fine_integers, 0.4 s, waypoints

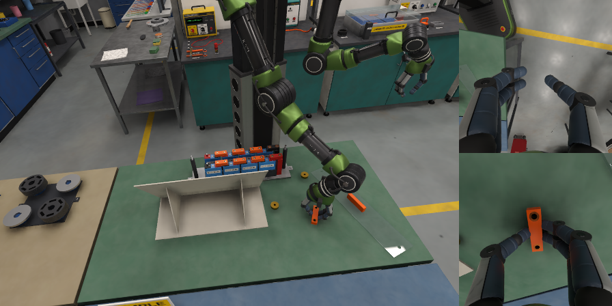R 499 -126 16, 0 0 -100, 72 70 0, 15, tips 0 -16 145, 12 16 146, -12 16 146. L 338 441 266, 0 0 -100, 31 95 0, 29, tips 0 24 145, 12 -22 146, -12 -22 146. Base. Camera 862 -603 859, -67 28 -69, 45 89 -7
49932,-12626,1646,-12248,-28926,-64,1479,0,-1564,14454,1152,1626,14604,-1151,1623,14573,33814,44113,26597,-4922,-31023,53,2898,0,2377,14541,1151,-2215,14624,-1152,-2248,14629,0,0,0

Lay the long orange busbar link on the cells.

49703,-12733,4368,-11205,-29527,-148,27,0,-213,13864,1152,527,14252,-1152,533,14201,33786,44112,26617,-4923,-31029,37,2903,0,2382,14537,1152,-2196,14625,-1151,-2257,14623,-4,6,2
